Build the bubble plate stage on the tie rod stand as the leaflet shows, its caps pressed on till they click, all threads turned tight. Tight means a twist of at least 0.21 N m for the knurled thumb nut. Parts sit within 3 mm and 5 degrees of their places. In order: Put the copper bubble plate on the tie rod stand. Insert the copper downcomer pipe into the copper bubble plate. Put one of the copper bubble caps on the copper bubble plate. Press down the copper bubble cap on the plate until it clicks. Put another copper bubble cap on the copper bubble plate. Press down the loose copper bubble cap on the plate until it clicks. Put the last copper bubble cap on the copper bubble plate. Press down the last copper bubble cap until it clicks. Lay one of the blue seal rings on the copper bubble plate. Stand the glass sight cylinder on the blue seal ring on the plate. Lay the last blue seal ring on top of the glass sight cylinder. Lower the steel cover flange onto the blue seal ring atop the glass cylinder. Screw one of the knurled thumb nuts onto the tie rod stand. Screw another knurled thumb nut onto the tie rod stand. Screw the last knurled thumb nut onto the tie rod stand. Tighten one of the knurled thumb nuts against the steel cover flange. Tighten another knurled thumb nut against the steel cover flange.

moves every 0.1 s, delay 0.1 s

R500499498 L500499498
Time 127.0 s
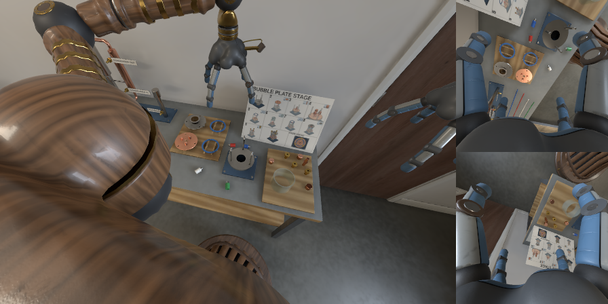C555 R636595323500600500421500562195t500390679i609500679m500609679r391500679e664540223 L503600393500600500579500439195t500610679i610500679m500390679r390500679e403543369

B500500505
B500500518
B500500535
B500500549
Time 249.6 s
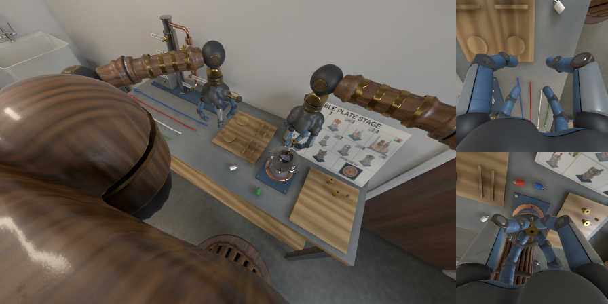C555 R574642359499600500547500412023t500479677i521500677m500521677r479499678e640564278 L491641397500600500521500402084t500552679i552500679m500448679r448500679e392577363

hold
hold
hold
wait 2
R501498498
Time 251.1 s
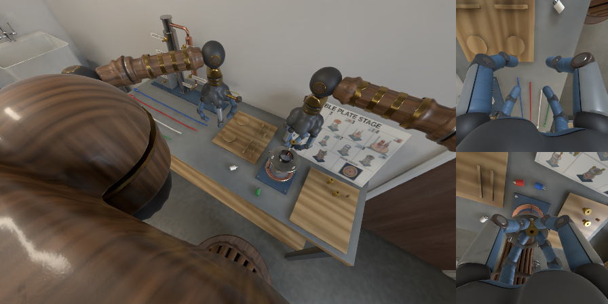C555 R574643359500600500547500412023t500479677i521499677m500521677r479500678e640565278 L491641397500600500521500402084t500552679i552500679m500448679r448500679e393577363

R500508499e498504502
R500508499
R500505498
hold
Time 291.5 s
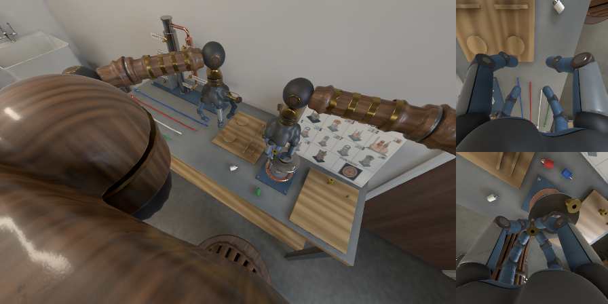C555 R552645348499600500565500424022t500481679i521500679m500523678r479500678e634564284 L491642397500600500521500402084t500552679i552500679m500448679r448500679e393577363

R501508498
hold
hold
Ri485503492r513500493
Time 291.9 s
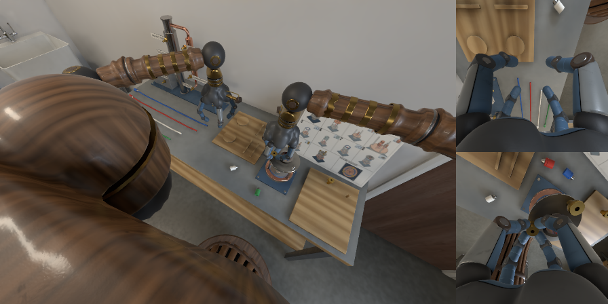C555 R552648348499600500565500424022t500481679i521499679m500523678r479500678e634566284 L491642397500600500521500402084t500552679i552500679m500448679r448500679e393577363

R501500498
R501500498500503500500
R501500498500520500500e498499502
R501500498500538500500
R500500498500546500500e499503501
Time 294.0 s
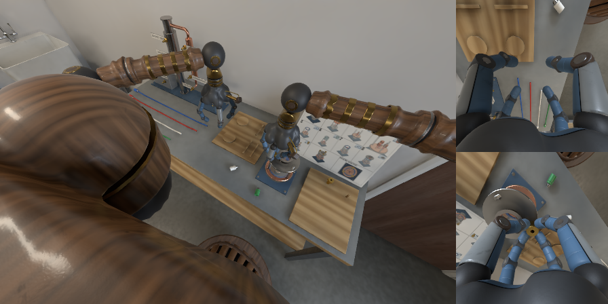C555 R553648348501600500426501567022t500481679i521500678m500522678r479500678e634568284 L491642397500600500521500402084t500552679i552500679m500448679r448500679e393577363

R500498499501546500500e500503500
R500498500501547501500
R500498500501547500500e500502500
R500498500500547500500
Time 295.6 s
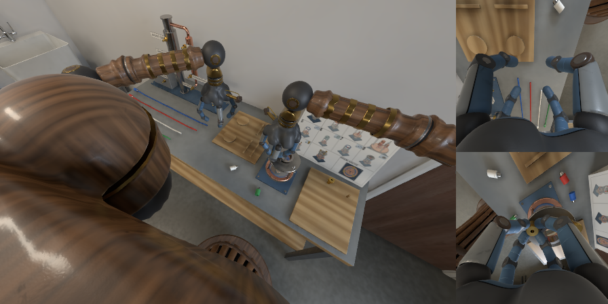C555 R552647348499600499593500463022t500480679i521500678m500522678r479500678e634572283 L491641397500600500521500402084t500552679i552500679m500448679r448500679e393577363

Rt500509495i488502493m500488494r511500494
R501498498500497500500t500504498i495501498m500495498r505500498
R501498498500492500500t500499500i501500500m500501500r499500500
R501497498500486500500t500499500m500501500r499500500
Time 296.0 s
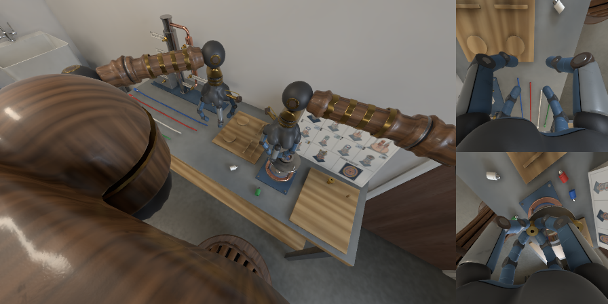C555 R552647348499600499593500463023t500480679i521500679m500523679r479500678e634572283 L491641397500600500521500402084t500552679i552500679m500448679r448500679e393577363

R501498498500472500500t500499500i501500500m500502500r498500500e498496502
R501499498500459500500t500499499i502500499m500502499r498501499
R500499498501454500500t500496499i504500499m500505499r496500499e499497501
R500499498501453500500t500491499i507500500m500506500r494500500
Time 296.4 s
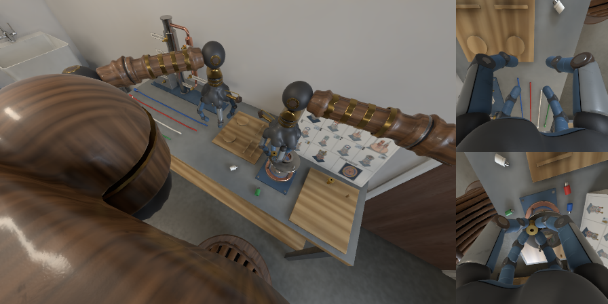C555 R552647348500600499599500512028t500477679i524500678m500525678r476500678e634571283 L491642397500600500521500402084t500552679i552500679m500448679r448500679e393577363

R500499499500453500500t500493500m500504501e498498502
R500499498500453500500i503500501
R500499498500453500500t500501500e498497502
R500499498500453500500t500501500
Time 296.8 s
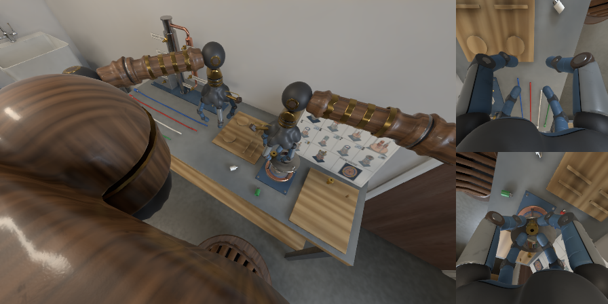C555 R552647348500600500566500575041t500469679i530500679m500530679r471500679e634570284 L491642397500600500521500402084t500552679i552500679m500448679r448500679e393577363

R500499499500454500500e498498502
R500500499500454500500
R500499499500453500500e498497502
R500499498500453500500
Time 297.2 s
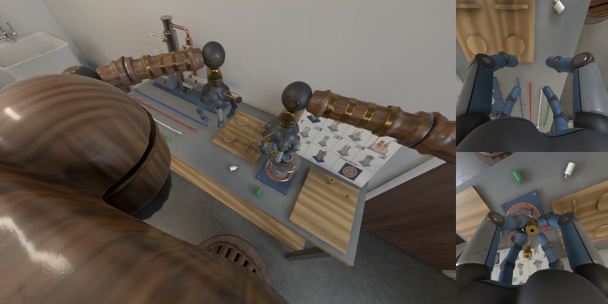C555 R552647348500600500509500600040t500470679i530500679m500530679r471500679e634569284 L491642397500600500521500402084t500552679i552500679m500448679r448500679e393577363

R501499498500454500500e499497501
R501499499500454500500
R500498499501453500500e499498501
R500499498501453500500
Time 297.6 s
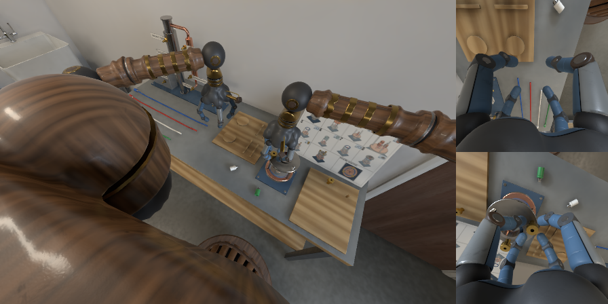C555 R553647348500600500441500581040t500470679i530500679m500530679r471500679e634568284 L491642397500600500521500402084t500552679i552500679m500448679r448500679e393577363

R500499498500454500500e499498501
R500499498500454500500
R500499499500453500500e499500501
R500499499500453500500
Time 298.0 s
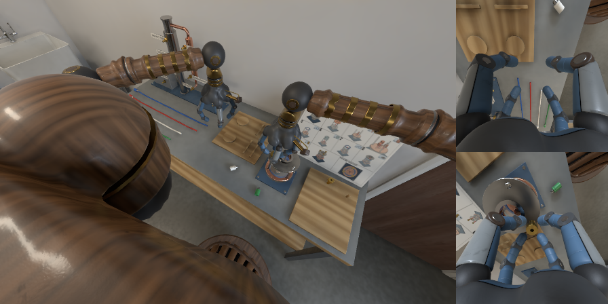C555 R552647348500600500402500521040t500470679i530500679m500530679r471500679e634567284 L491642397500600500521500402084t500552679i552500679m500448679r448500679e393577363

R500499499500454500500e498498502
R500499498500454500500
R500499498501453500500e500499500
R500499498501453500500
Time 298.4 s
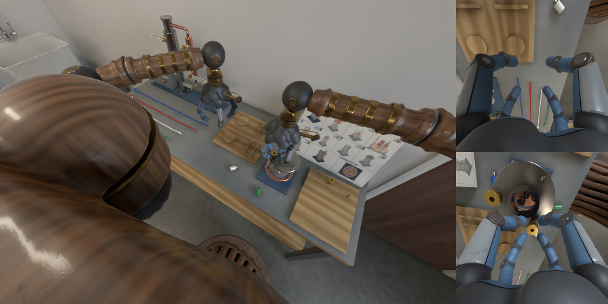C555 R552647348500600500418500443040t500470679i530500679m500530679r471500679e634566283 L491642397500600500521500402084t500552679i552500679m500448679r448500679e393577363

R501499498500454500500e499499501
R500499498500454500500
R500499499500453500500e498500502
R500500498500453500500
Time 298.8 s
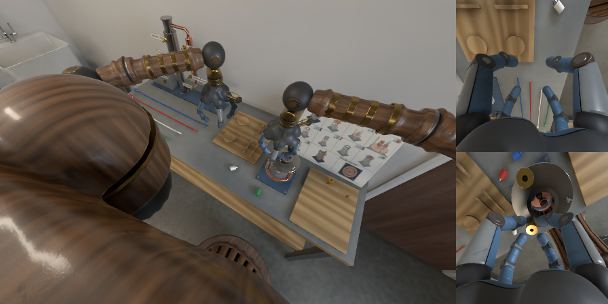C555 R552647348499600500476500403040t500470679i530500679m500530679r471500679e634566284 L491642397500600500521500402084t500552679i552500679m500448679r448500679e393577363

R501499498500454500500e500499501
R501499499500454500500
R500499499501453500500e500500501
R500499498501454500500
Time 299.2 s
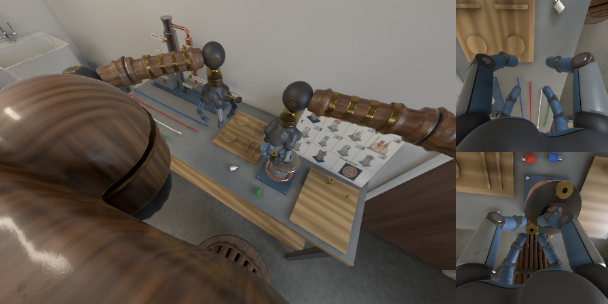C555 R552647348500600499546500411040t500470679i530500679m500530679r471500679e634565284 L491642397500600500521500402084t500552679i552500679m500448679r448500679e393577363

R501499498500470500500
R500499499500489500500
R500499499
hold
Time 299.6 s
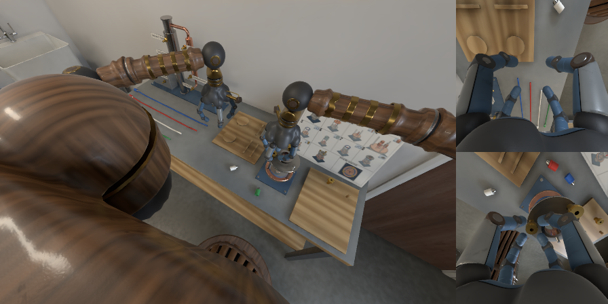C555 R552647348500600500575500434040t500470679i530500679m500530679r471500679e634566284 L491642397500600500521500402084t500552679i552500679m500448679r448500679e393577363

Rt500502500i498500500m500498500r501500500
R500499498500501500500t500507500i492500500m500493500r507500500
R500500498500502500500t500512500i488500500m500488500r511500500
R500500499500506500500t500503499i495500498m500495498r504500498e500499501
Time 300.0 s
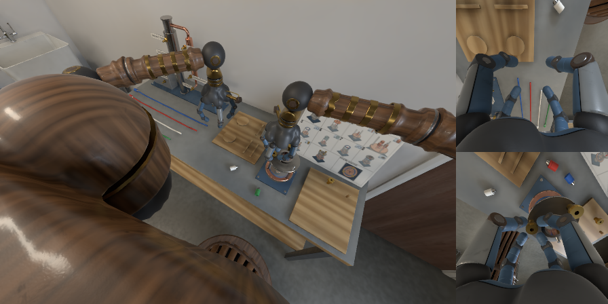C555 R552647348500600500574500433031t500475679i526500680m500526679r474500679e634566284 L491642397500600500521500402084t500552679i552500679m500448679r448500679e393577363

R500499499500512500500t500505497i491500495m500491496r509500496
R500499498500525500500t500508494i487500492m500488492r512500493
R500499498500539500500t500509495m500487493e501501500
R500499498500545500500i487501493
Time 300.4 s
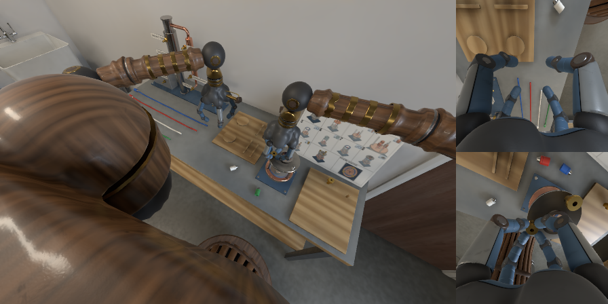C555 R552647348500600500543500410023t500478678i521499678m500521677r479500677e634566284 L491642397500600500521500402084t500552679i552500679m500448679r448500679e393577363

R500498498500546500500m499489494e499500502
R500498498500547500500r511499494
R500499498500547500500e499501501
R500499498500547500500
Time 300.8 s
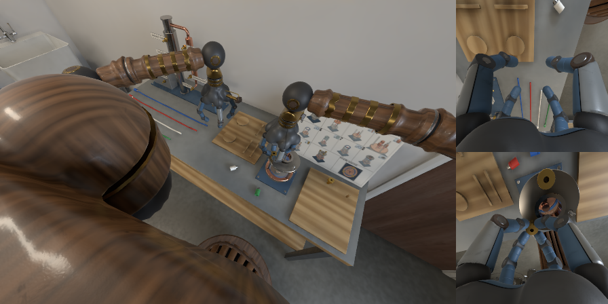C555 R552647348499600500473500404023t500479678i521499678m500521677r479500677e634566283 L491642397500600500521500402084t500552679i552500679m500448679r448500679e393577363

R500499498500547500500e499502501
R500499498500547500500
R500499498500546500500e499501501
R500499498500546500500
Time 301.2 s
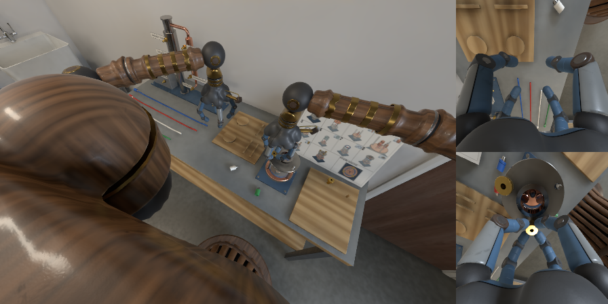C555 R552647348499600500421500438023t500479678i521499678m500521677r479500677e634566283 L491642397500600500521500402084t500552679i552500679m500448679r448500679e393577363

R500499498500547499500
R500499499500547500500e498501502
R500499499500547500500
R500499498500547500500
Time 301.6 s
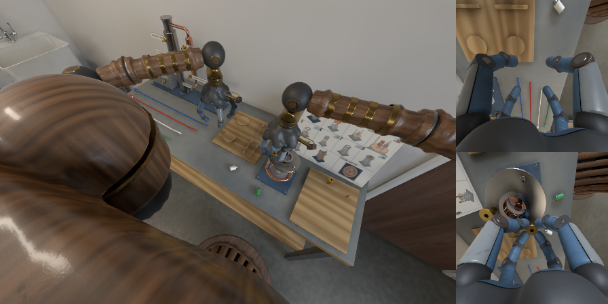C555 R552647348500600501400500506023t500479678i521499678m500521677r479500677e634566284 L491642397500600500521500402084t500552679i552500679m500448679r448500679e393577363

R500499498500547500500e499502501
R501499498500546500500i488501494r511498494
R500499498500546500500e499501501
R500499498500547500500
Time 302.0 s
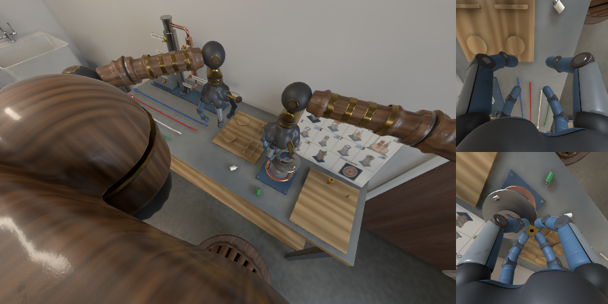C555 R552647348501600500429500570023t500479677i521500678m500521677r478500677e634567284 L491642397500600500521500402084t500552679i552500679m500448679r448500679e393577363

R501499499500547500500
R501499498500547500500e500503500
R500499498500547500500
R500499498500547500500e500503500
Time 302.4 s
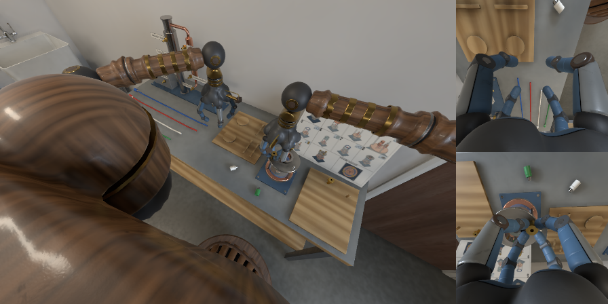C555 R552648348501600500494500600023t500479677i521500678m500521677r479499677e634569284 L491642397500600500521500402084t500552679i552500679m500448679r448500679e393577363

R501499498500546500500
R501499498500546500500e500503500
R500499498500547500500
R500499498500547500500e500503500
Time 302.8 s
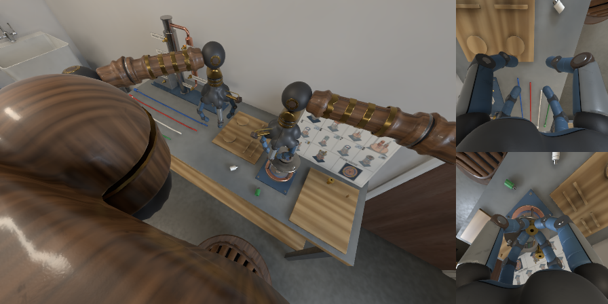C555 R552647348500600499568501573023t500479677i521500678m500521677r479499677e634570284 L491642397500600500521500402084t500552679i552500679m500448679r448500679e393577363

R500499498500547500500
R500499498500547500500e500504500
R500499498500546500500
R500499498500546499500e500504500
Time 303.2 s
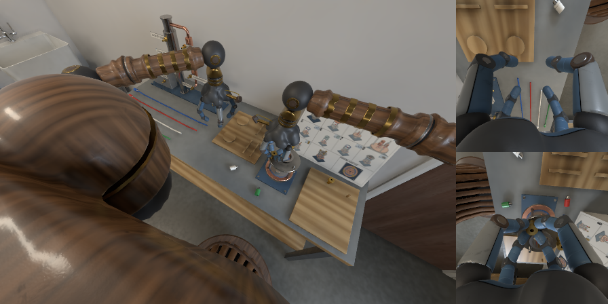C555 R552647348499600499598501519023t500479677i521500678m500521677r479499677e634570283 L491641397500600500521500402084t500552679i552500679m500448679r448500679e393577363

R500499498500547499500
R500499498500534500500e498504501
R500499498500515500500
hold
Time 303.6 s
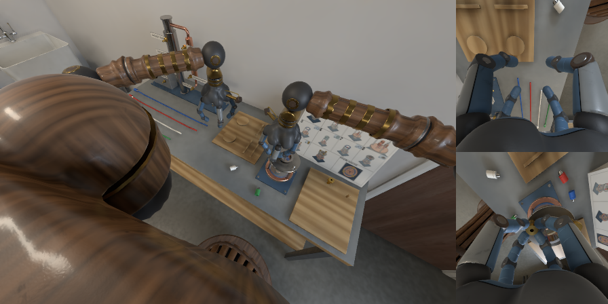C555 R552648348500600499593500462023t500479677i521500678m500521677r479499677e634573283 L491642397500600500521500402084t500552679i552500679m500448679r448500679e393578363

hold
Ri489500494m499489495r510499495
R500499498501499500500t500504499i495500498m500495498r505499498
R500499498501497500500t500499500i500500501m501500500r500499500
R500499498500492500500i501500500m500501500r499500500
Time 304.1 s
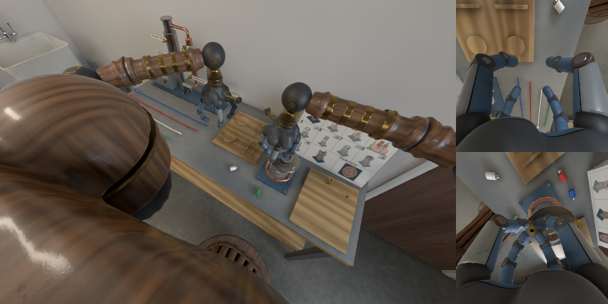C555 R552648348500600500592500462023t500478678i521500678m500522678r478499677e634573283 L491642397500600500521500402084t500552679i552500679m500448679r448500679e393577363

R500500498500486500500t500498499i501500499m500502499r498500499
R500500499500473500500t500498500i502500499m500502500r498500500e498498502
R500499499500460500500t500497500i503500500m500503500r496500500
R500498499500454500500t500497500i504500500m500503500r497500500e498497502
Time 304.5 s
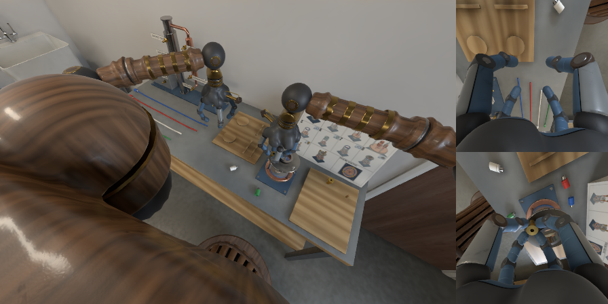C555 R552648348500600500600500494028t500476678i524500678m500524677r476499677e634573284 L491642397500600500521500402084t500552679i552500679m500448679r448500679e393578363

R501499498500453500500t500497501i504500501m500504501r497501501
R501499498500453500500t500497501i503500501m500504501r497501502e498497502
R500499498500453500500i503500501
R500499499500453500500t500498500i502500500r498500500e497496503
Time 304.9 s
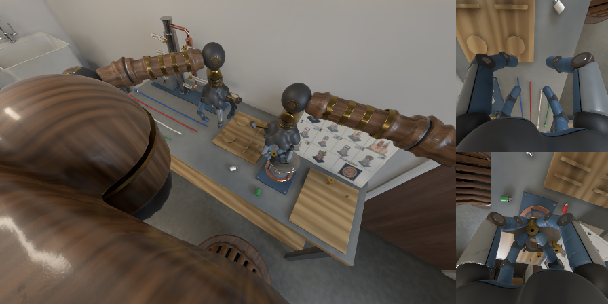C555 R552648348500600500578500562036t500472678i528500679m500528678r472500678e634571284 L491642397500600500521500402084t500552679i552500679m500448679r448500679e393578363

R500499499500454500500t500499500r498500500
R500499498500454500500e498497502
R500499498500453500500
R501499498500453500500m500501500e499497501
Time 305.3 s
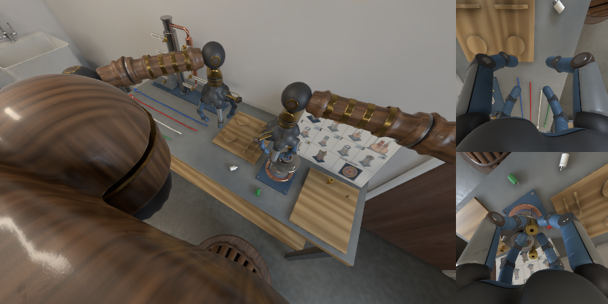C555 R552647348501600500527500596039t500471679i530500679m500529678r471500678e634569284 L491642397500600500521500402084t500552679i552500679m500448679r448500679e393577363

R501499499500454500500
R500499499500454500500e499499501
R500499499500453500500
R500499498500453500500e499498501
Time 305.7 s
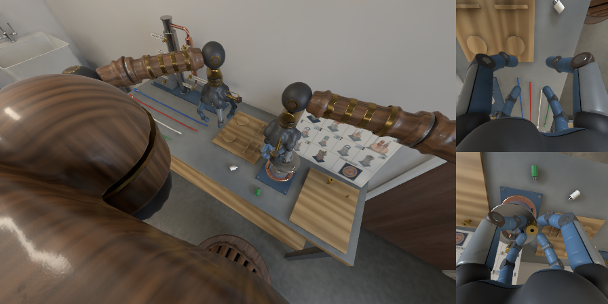C555 R552648348500600500448500586040t500471679i530500679m500530679r470500679e634568284 L491642397500600500521500402084t500552679i552500679m500448679r448500679e393577363

R500499498500453500500
R500499499500453500500e498498502
R500499499500454500500
R500499498501454500500e499497501
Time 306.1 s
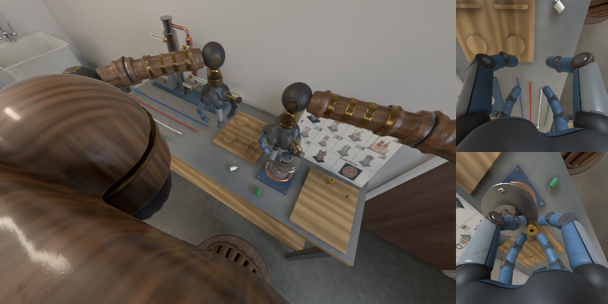C555 R552648348500600500404500529040t500471679i530500679m500530679r470500679e634567284 L491642397500600500521500402084t500552679i552500679m500448679r448500679e393577363

R500499498501453500500
R501499498500453500500
R501499498500454500500e499499501
R500499499500454500500
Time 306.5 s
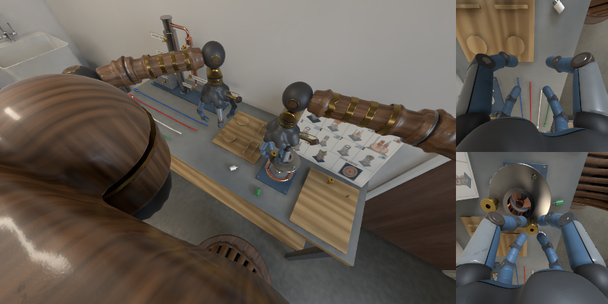C555 R553647348500600500409500459040t500471679i530500679m500530679r470500679e634566283 L491642397500600500521500402084t500552679i552500679m500448679r448500679e393577363

R500499498500453500500e499499501
R500500498500453500500
R500499498501453500500e499500501
R500499498501454500500
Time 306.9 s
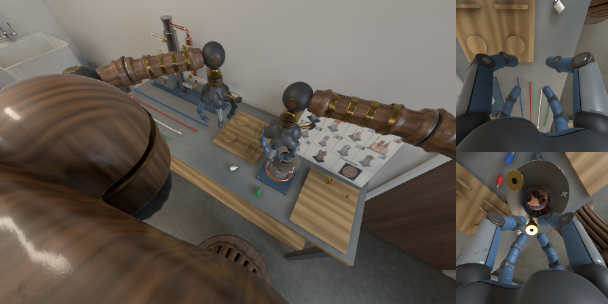C555 R552647348500600500459500409040t500471679i530500679m500530679r470500679e634566284 L491642397500600500521500402084t500552679i552500679m500448679r448500679e393577363

R501499499500454500500e498499502
R500499499500453500500
R500499499500453500500e498500502
R500499498500454500500
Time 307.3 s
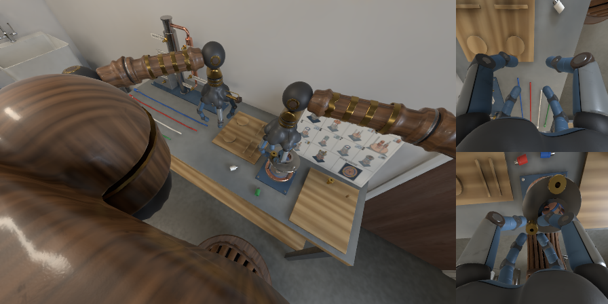C555 R552647348499600500530500405040t500471679i530500679m500530679r470500679e634566284 L491642397500600500521500402084t500552679i552500679m500448679r448500679e393577363

R500499498500455500500e500500501
R501499498500469500500
hold
R500499499
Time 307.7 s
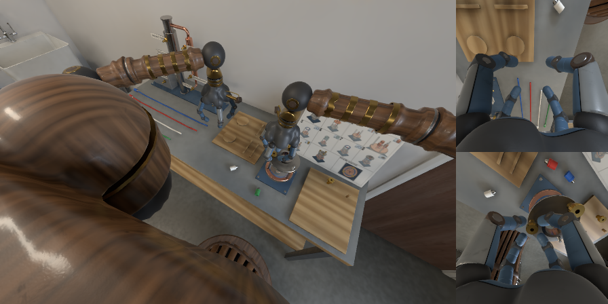C555 R553647348500600499575500434040t500471679i530500679m500530679r470500679e634565284 L491642397500600500521500402084t500552679i552500679m500448679r448500679e393577363

hold
R500499499501500500500
hold
Rt500504500i496500500m500496500r504500500
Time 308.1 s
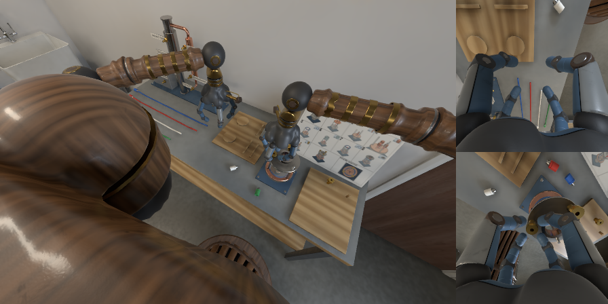C555 R552647348500600500575500434040t500471679i530500679m500530679r470500679e634565284 L491642397500600500521500402084t500552679i552500679m500448679r448500679e393577363

R500499498500501500500t500509500i490500500m500491500r509500500
R500500498500504500500t500511500i488500500m500489500r512500500
R500500498500509500500t500502499i496500498m500496498r504500498
R501500498500518500500t500504497i493500496m500493496r507500496e499501502
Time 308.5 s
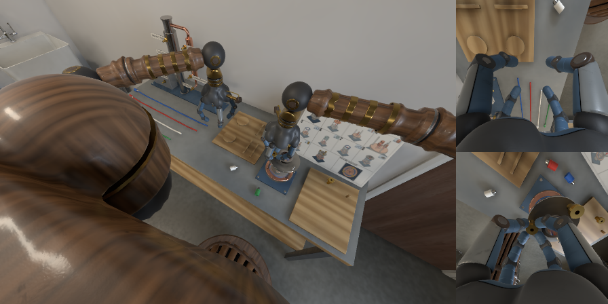C555 R552647348500600500570500429024t500478679i522500680m500522679r478500679e634566284 L491642397500600500521500402084t500552679i552500679m500448679r448500679e393577363

R501500498500532500500t500507495i488500492m500489493r511500493
R500499499500542500500t500509495e498501502
R500498498500546500500i488501494m500489495r512500494
R500498498501547500500t500508496e499500501
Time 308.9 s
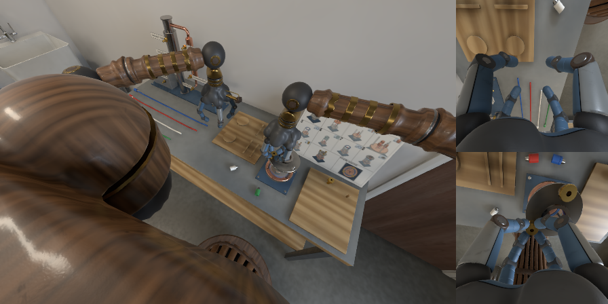C555 R552648348500600500519500402022t500479677i521499678m500521677r479500677e634566284 L491642397500600500521500402084t500552679i552500679m500448679r448500679e393577363

R500498498501547500500r511499494
R500498498500547500500e499501501
R500499498500547500500
R500499498500547500500e498500502
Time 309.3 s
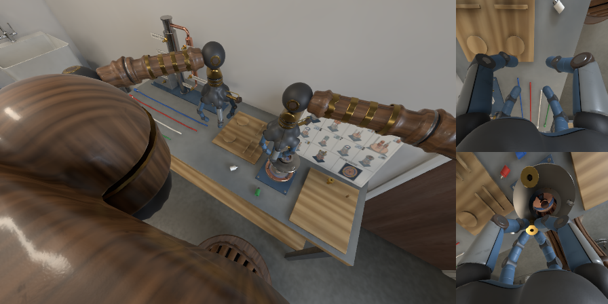C555 R552648348500600500457500410022t500479678i521500678m500521677r479500677e634566283 L491642397500600500521500402084t500552679i552500679m500448679r448500679e393577363

R501499498500547500500
R501499498500546500500
R500499498500546500500e499503501
R500499498500547500500
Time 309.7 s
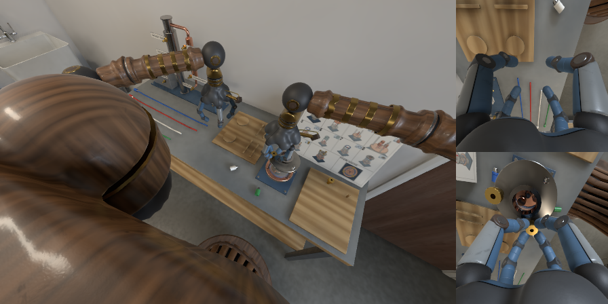C555 R553648348500600500408500461022t500479677i521500678m500521677r479500677e634567283 L491642397500600500521500402084t500552679i552500679m500448679r448500679e393577363

R500499499500547500500e498500502
R500499499500547500500
R500499498500547500500
R501499498500547500500e499501501
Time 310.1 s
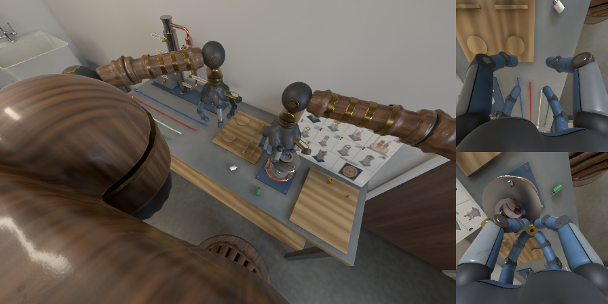C555 R552647348500600500405500532022t500479677i521500678m500521677r479500677e634567284 L491642397500600500521500402084t500552679i552500679m500448679r448500679e393577363

R501499498500546500500
R500499498500546500500
R500499498500547500500e499503501
R500499498500547500500
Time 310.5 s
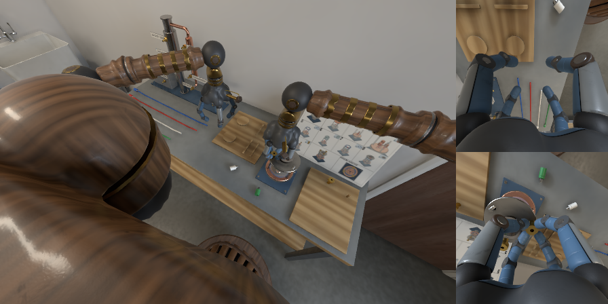C555 R552647348500600500458500591022t500479677i521500678m500521678r479500677e634568284 L491641397500600500521500402084t500552679i552500679m500448679r448500679e393577363

R500499498500547500500i488499494m501489494e499503501
R500499498500547500500
R500499498500546500500e497503502
R500499498500546500500
